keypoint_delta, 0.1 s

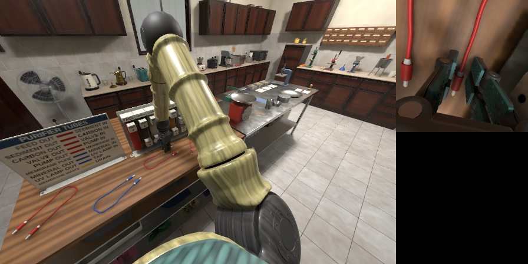R -227 654 691, -5 100 5, -67 -7 74, 23. Base. Head -54 36. Camera 675, 0 59 80, 100 0 0

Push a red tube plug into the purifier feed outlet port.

R501502500499500501499500501 B500500500
